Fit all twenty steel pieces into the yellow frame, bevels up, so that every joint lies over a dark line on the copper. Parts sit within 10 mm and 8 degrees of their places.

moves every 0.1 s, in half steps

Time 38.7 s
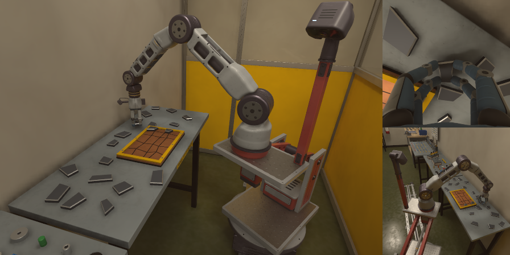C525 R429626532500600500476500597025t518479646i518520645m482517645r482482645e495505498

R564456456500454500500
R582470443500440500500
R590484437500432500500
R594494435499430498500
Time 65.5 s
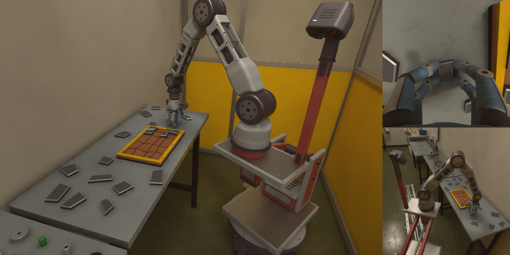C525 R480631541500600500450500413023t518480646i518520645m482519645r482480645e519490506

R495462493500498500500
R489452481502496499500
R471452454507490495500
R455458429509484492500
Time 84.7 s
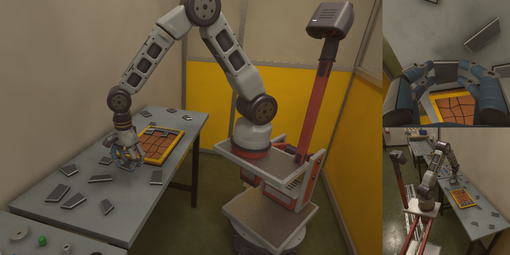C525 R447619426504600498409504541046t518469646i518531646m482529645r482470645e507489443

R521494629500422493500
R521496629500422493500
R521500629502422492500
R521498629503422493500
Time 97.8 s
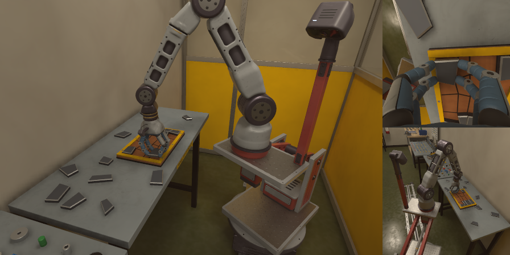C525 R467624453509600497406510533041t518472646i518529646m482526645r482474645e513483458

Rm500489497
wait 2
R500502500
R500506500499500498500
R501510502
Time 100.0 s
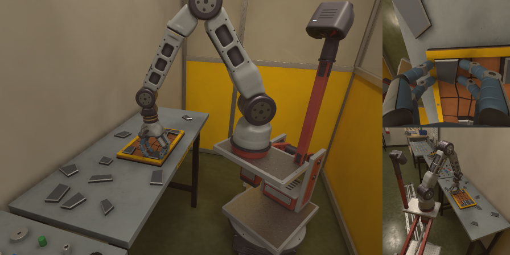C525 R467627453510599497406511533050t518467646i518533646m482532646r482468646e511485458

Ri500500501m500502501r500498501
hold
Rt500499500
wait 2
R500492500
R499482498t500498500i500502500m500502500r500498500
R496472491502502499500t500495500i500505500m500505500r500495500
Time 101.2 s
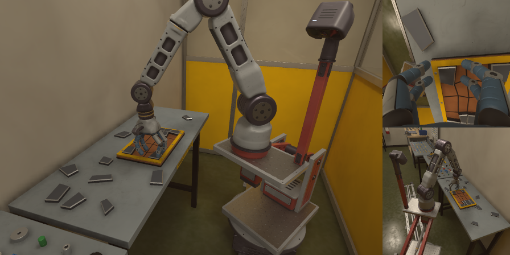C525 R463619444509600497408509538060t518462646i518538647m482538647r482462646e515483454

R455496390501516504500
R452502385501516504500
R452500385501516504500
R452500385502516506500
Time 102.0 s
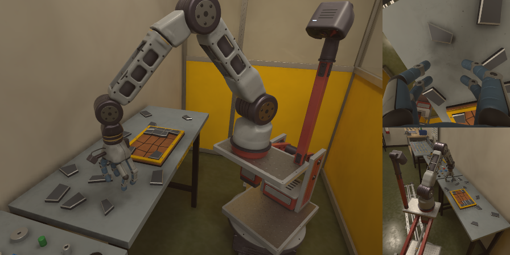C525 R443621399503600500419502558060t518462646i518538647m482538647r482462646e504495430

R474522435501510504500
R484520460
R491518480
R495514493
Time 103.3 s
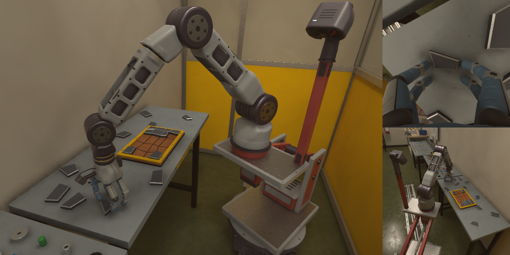C525 R439631389500600499421501562060t518462646i518538647m482538647r482462646e499503423

R500514500
Rt500502500i500498500m500498500r500502500
R500510500t500505500i500495500m500495500r500505500
Rt500508500i500491500m500492500r500509500
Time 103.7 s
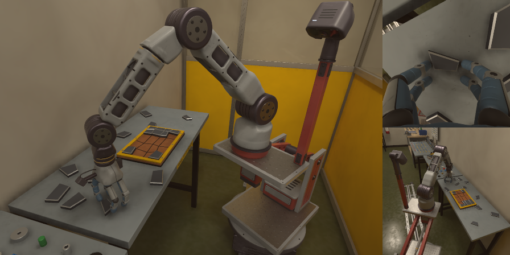C525 R439631389500600500421500562056t518465646i518537646m482537646r482462646e499504423

Rt500510500i500488500m500488500r500512500
Rt500501500i500488500m500488500r500512500
Rt500497500i500501500m500489500r500511500
Rt500503499i500497499m500501500r500500501
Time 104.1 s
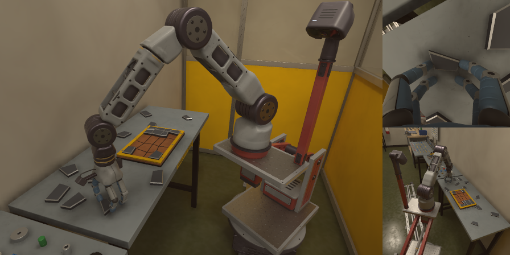C525 R439631389500600499421500562050t518466646i518533646m482524646r482473646e499504423

Rt500509499i500490498m500496499r500505499
Rt500514498i500483497m500490497r500511497
Rt500513497i500480496m500486496r500513496
Rt500514497i500479496r500512497
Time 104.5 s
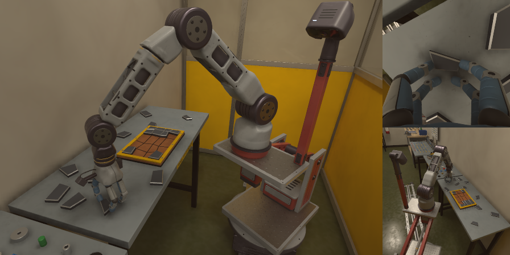C525 R439631389500600499421500562046t518470646i518532646m482515643r482484643e498504423

Rt500515496m500493498
Rt500515497
Rm500499500
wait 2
R500496500
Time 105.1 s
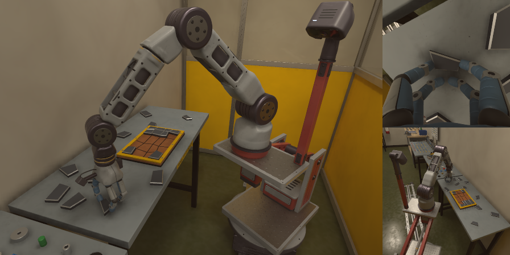C525 R439631389499600499421500562046t518471647i518532646m482511642r482489642e499504423

R501484502
R502464506502494499500t500512497i500481496m500502501r500497501
R503452515500484500500t500508498i500487498m500508503r500492503
R506450537501466502500t500506499i500488498m500509503r500491503
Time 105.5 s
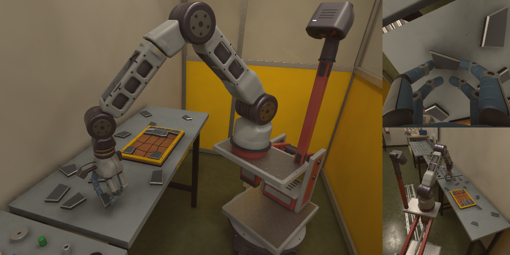C525 R440624391500600499417500555046t518471647i518533647m482515644r482484644e501500425

R512456560501446502500t500508498i500485497m500505501r500495501
R515468577502430503500t500510498i500483497m500500499r500500499
R516480586502424503500t500511497i500482496m500496499r500504499
R517492588502420503500t500513496i500481495m500495498r500505498
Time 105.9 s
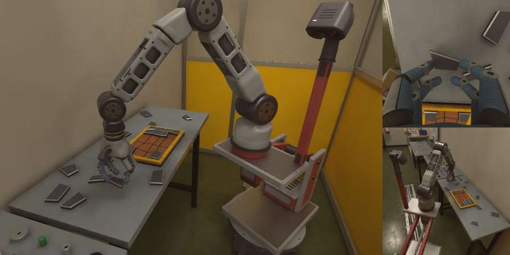C525 R443619407498600500400498510046t518470647i518532647m482516644r482483644e506492434

R517496588501420504500t500514496i500479494m500494498r500506498
R517500588499420503500t500515496i500478494m500495498
R517498588499420503500
R517500588499418503500i500479495m500499500
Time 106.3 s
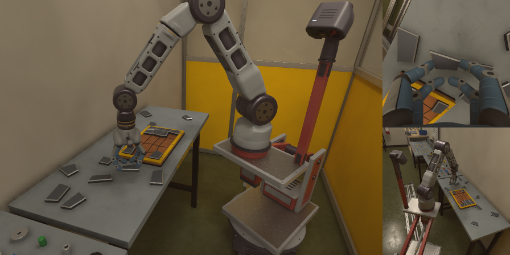C525 R446619425496600497411495454045t518471647i518532647m482511642r482488642e510487444

R517498588499418503500
R516500589498420504500
R516500589498420504500
R516500586498422501500
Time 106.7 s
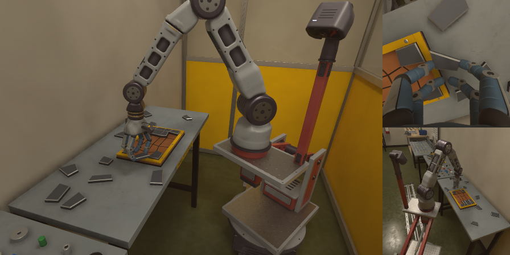C525 R450619441496600493444492418045t518471647i518532647m482511642r482488642e512484454

R516498579498426501500
R512498567498438501500
R511500551500452500500
R506510530500472500500
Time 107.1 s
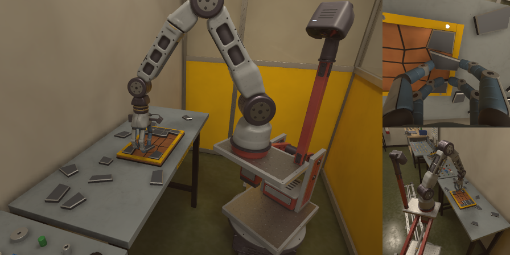C525 R453619455499600490488490401045t518471647i518532647m482511642r482488642e513483461

R503516515500486500500
R501518504
R499516503
R500514500
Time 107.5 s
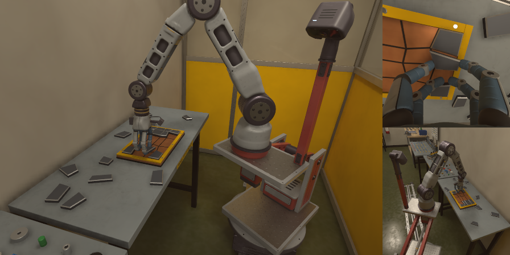C525 R453623457499599490491490401045t518471647i518532647m482511642r482488642e510485462

R500512500
R500508500
hold
hold
R500500500
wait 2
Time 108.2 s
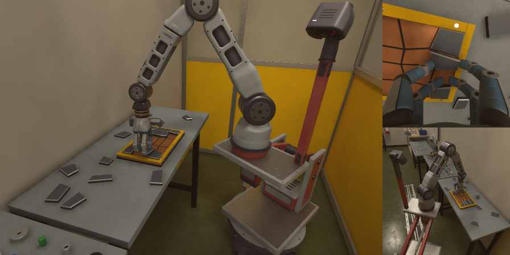C525 R453624457499600490491490401045t518471647i518532647m482511642r482488642e509486462

R500504500498500497500
R498508501497498495500
R498510501
R501510502499500498500
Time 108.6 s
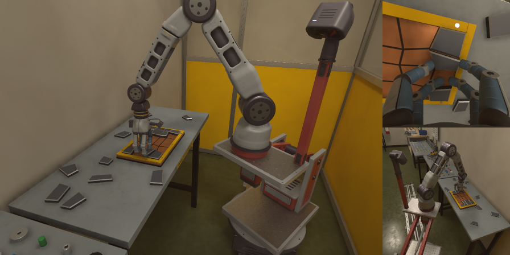C525 R453625457501599489491489401045t518471647i518532647m482511642r482488642e507487463

R500508500
R500506500
hold
hold
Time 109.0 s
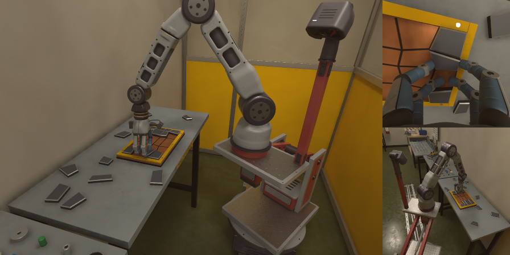C525 R453627457502599489491489401045t518471647i518532647m482511642r482488642e506487463

Rt500507498i500489498
Rt501500500i500499500
Rt500499500i500501500m500501500r500499500
Rt500499500
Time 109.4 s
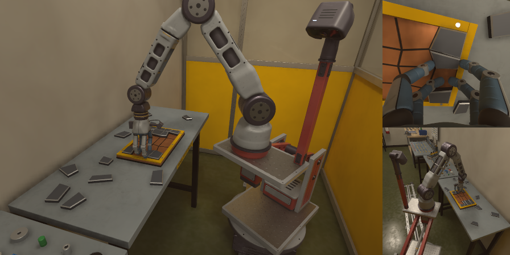C525 R453627457502599489491489401047t518470647i518533647m482511642r482488642e506487463

Rt500498500i500501500m500502500r500498500
Rm500502500r500498500
Rt500493500i500505500m500506501r500494501
Rt500489500i500507499m500516503r500484503
Rt500489501i500505500m500520504r500482504
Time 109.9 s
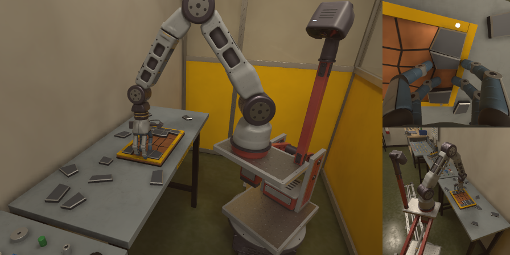C525 R453627457502599488491489401058t518464646i518539647m482521644r482478644e506487463

Rt500490500i500502499m500517503r500484503
Ri500499500
Rt501494500i500498500m500505501r500495501
Rt501499501r500496501
Rt500504501i500497500
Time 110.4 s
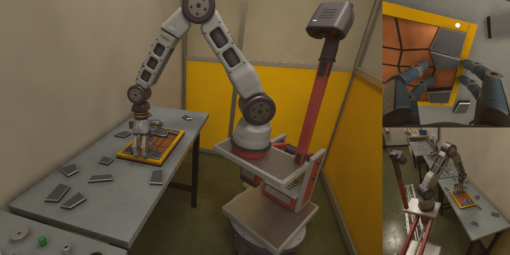C525 R453626457502599489491489401064t519458646i518538647m482535647r482468646e506487463

Rt500505500
Rt500505500
Rt500501500i500498500m500498500r500499500
R500498500t500499500m500499500
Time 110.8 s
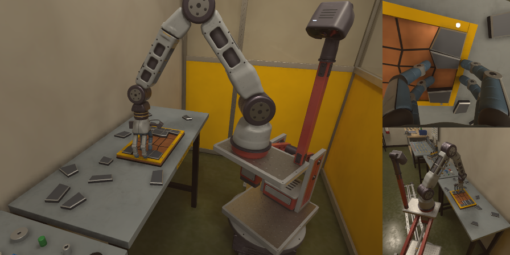C525 R453626457501599489491489401057t519463647i518536647m482535647r482467646e506487463

R500490500t500499500i500500499m500501500r500498501
R496478498500498500500t500501500i500499500m500499500r500500501
R489468491500492500500t500506499i500492499m500493499r500507499
R472468473500480500500t500501500i500500501m500501500r500499500
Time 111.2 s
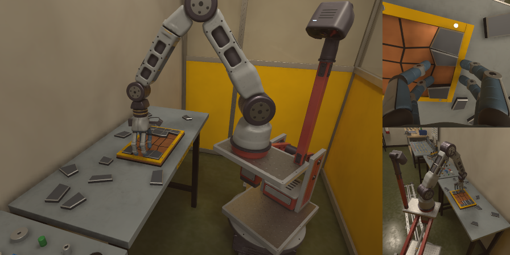C525 R452623456502599489493489401054t519463646i518534646m482533647r482467647e508486462

R447476449503462501500t500501500i500499500m500499500r500500499
R428486428504446499500i500504500m500504500r500496500
R413494417504436502500t500501500r500498500
R408500413504434502500i500502500
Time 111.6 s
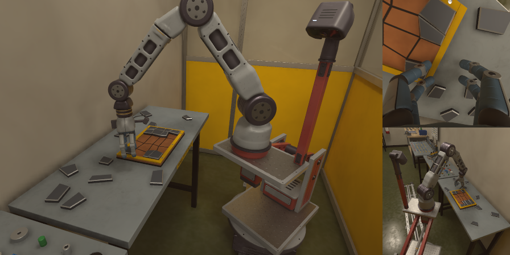C525 R439619443505600492527491404054t519464646i518534646m482534646r482466646e502491455

R408502410504432502500
R408500410503432505500
R408500410502432506500
R408500410502432506500
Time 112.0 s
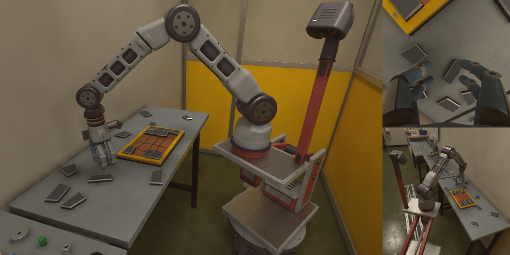C525 R419619425505600497569494428054t519465646i518535646m482535646r482465646e491502444

R410502412502432503500
R412506412501434504500
R415518416499436506500
R424524426499444506500
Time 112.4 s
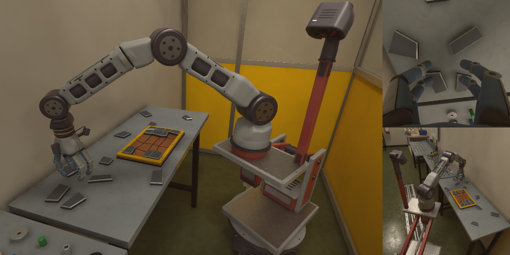C525 R403620410504600500593496462054t519465646i518535646m482535646r482465646e481519434

R438526443501454504500
R458520461501468504500
R477518477499484503500
R490516490499494503500
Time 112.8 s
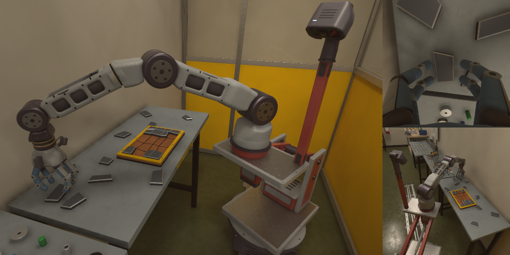C525 R392625399501600501600499492054t519465646i518535646m482535646r482465646e475534428

R496514498
R498512501
hold
hold
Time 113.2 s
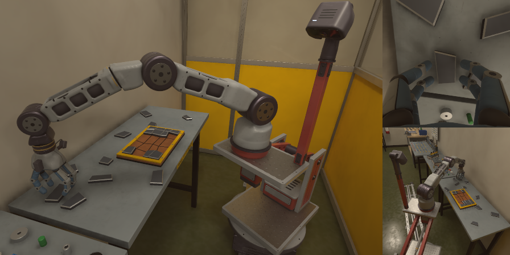C525 R391627398501600501600499492054t519465646i518535646m482535646r482465646e475535428

R500500500
hold
hold
R501512497497500499500
R499522496
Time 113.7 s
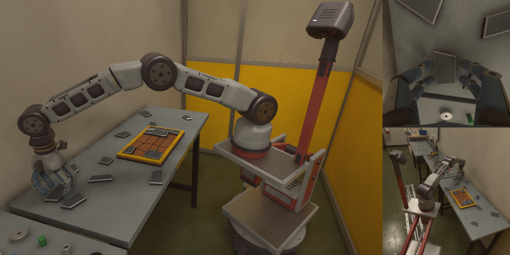C525 R391628398501600500600500492054t519465646i518535646m482535646r482465646e475535428

R501528497497498499500
R499522498
R500514500
hold
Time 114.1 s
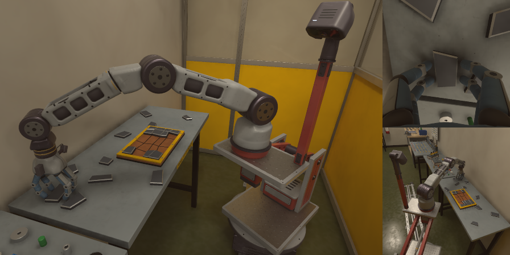C525 R391631398501600499600499493055t519465646i518536646m482536646r482466646e474537428

Rt500503500i500497500m500497500r500503500
Rt500507500i500493500m500493500r500506500
Rt500510500i500490500m500490500r500510500
Rt500503500i500496500m500496500r500504500
Rt500508498i500488498m500488498r500512498
Rt500513496i500482495m500481495r500518495
Rt500514496i500480495m500480494r500520494
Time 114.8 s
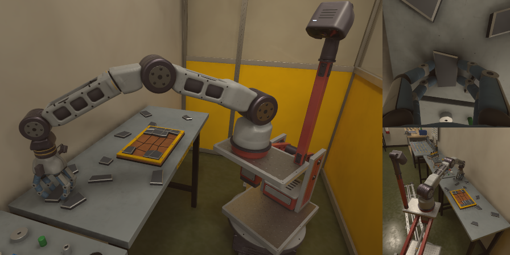C525 R391631398500600499600499493040t519472646i518528645m482528646r482473646e474537428

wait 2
R501496502
R501482502500502500500
R505464507500506500500
R507450514500514500500
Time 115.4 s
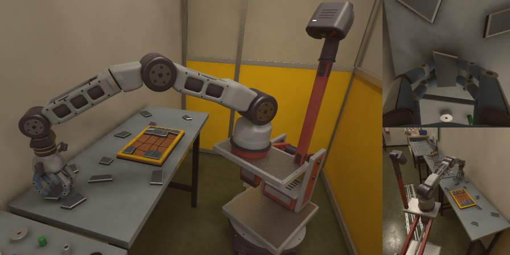C525 R391629398501600499600499491040t519472646i518528646m482528646r482473646e475535428

R520446535500536500500
R532452556499556498500
R540466572498570497500
R543484580498578497500
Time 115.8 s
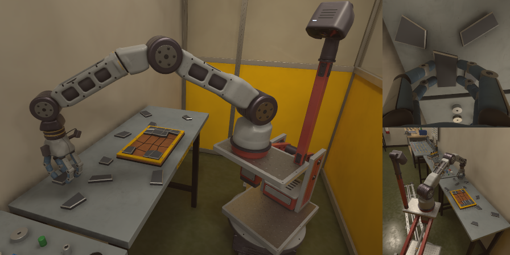C525 R397620408501600498591498458040t519472646i518528646m482528646r482473646e480521435

R545492583499582498500
R545494583499582498500
R545496583498582497500
R545498583498582497500
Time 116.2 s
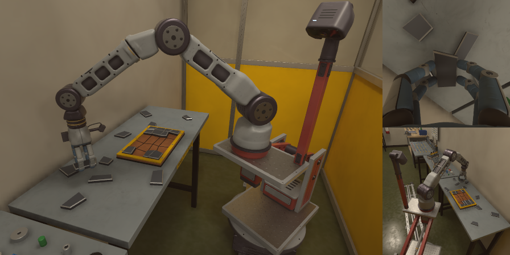C525 R406619425501600496552496415040t519472646i518528646m482528646r482473646e485509444

R547498582497582499500
R547498582497582499500
R548498583497582499500
R547498582497580499500
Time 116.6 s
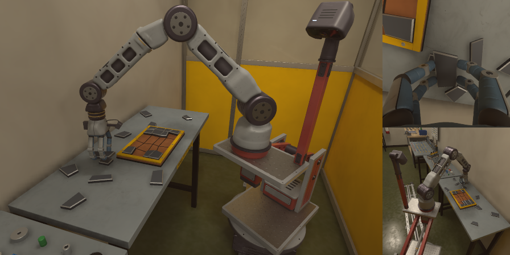C525 R416619442498600494496494400040t519472646i518528646m482528646r482473646e492500454

R547498582498580501500
R545498583498582501500
R547498582498582501500
R547496582498582501500
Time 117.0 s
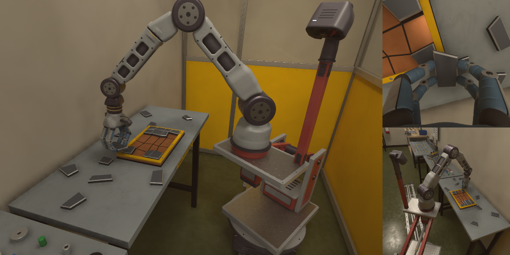C525 R426619459494600495442492419040t519472646i518528646m482528646r482473646e499493462

R547496582498582501500
R547498582498582501500
R547498582498582501500
R546498580500580500500
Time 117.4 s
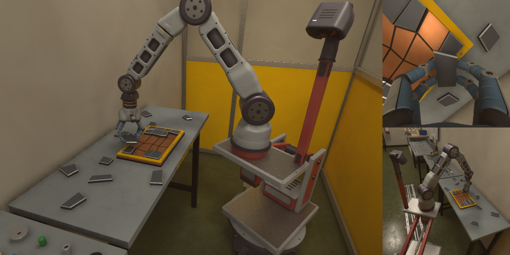C525 R434619473491600497410491458040t519472646i518528646m482528646r482473646e505488469

R545498579501578502500
R541498574501574502500
R535498561501562502500
R526500545501548502500
